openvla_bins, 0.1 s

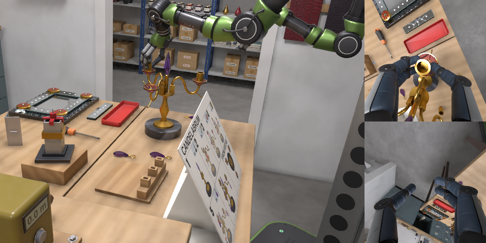R 265 -364 1630, -39 71 58, 25 69 -68, 38, tips 0 -28 146, 12 27 146, -12 27 146. L -134 -232 1397, -44 79 43, 65 -5 76, 18, tips 0 17 144, 12 -18 146, -12 -18 145. Base. Camera 602, 9 -91 -39

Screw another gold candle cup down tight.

128 128 128 128 128 128 76 128 128 128 128 128 128 128 128 128 128 128 128 128 128 128 6 128 139 136 128 120 133 128 119 132 128 128 128
